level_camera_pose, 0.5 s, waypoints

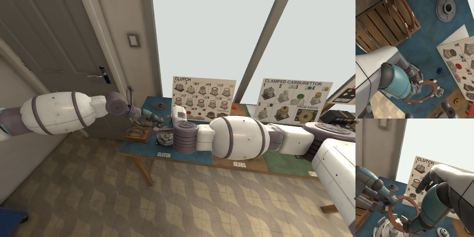R -29 460 427, -26 87 43, 21 -38 90, 53, tips 22 8 153, 21 108 154, 9 55 92. L -96 494 455, 93 37 0, 35 -88 -34, 0, tips 23 -50 153, 29 -67 155, 6 -67 153. Base. Head 6 46. Camera 646, 0 72 70, 100 0 0
R493615357474587543521462590053t500500500i500500500m500500500 L476623364593537500535412466000t500500500i500500500m500500500 B500500500 E500500

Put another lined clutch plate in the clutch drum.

R493615357474587543521462590081t499481500i500519500 Lt508468486i500521490m501510494 E499500
